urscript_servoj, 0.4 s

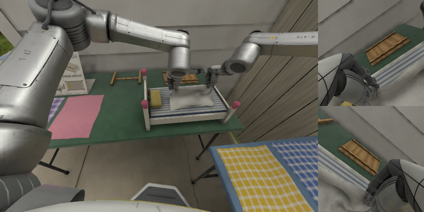R joints 97 69 -97 101 -107 48 -127, 659 -214 179, 4 -3 -100, 98 19 3, 0, tips 18 46 132, 22 61 135, 7 59 136, -11 54 131. L joints 103 35 -90 97 -114 76 -79, 619 -30 180, 4 -6 -100, -98 -19 -3, 0, tips 19 -52 131, 26 -61 137, 4 -54 135, -12 -51 131. Torso joints 632. Base. Head 6 48. Camera 135 7 568, 66 7 -75, 11 -99 0
servoj([1.7004, 1.2007, -1.6945, 1.7709, -1.8656, 0.8329, -2.2245]) # right
rq_move(255) # right
set_thumb([0.018, 0.046, 0.132]) # right
set_index([0.022, 0.061, 0.135]) # right
set_middle([0.007, 0.059, 0.136]) # right
set_ring([-0.011, 0.054, 0.131]) # right
servoj([1.8035, 0.6126, -1.5647, 1.6908, -1.9900, 1.3248, -1.3702]) # left
rq_move(255) # left
set_thumb([0.019, -0.052, 0.131]) # left
set_index([0.026, -0.061, 0.137]) # left
set_middle([0.004, -0.054, 0.135]) # left
set_ring([-0.012, -0.051, 0.131]) # left
set_torso([0.632])
set_base([0.000, 0.000, 0.0000])
set_head([0.1055, 0.8375])

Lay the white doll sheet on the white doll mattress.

servoj([1.6738, 1.1661, -1.6955, 1.7225, -1.8794, 0.8095, -2.2303]) # right
set_thumb([0.021, 0.072, 0.118]) # right
set_index([0.021, 0.043, 0.127]) # right
set_middle([0.006, 0.047, 0.130]) # right
servoj([1.7765, 0.6041, -1.5779, 1.6528, -2.0148, 1.2955, -1.3887]) # left
set_thumb([0.022, -0.076, 0.118]) # left
set_index([0.021, -0.036, 0.126]) # left
set_middle([0.006, -0.046, 0.130]) # left
set_base([0.000, 0.000, -0.0005])
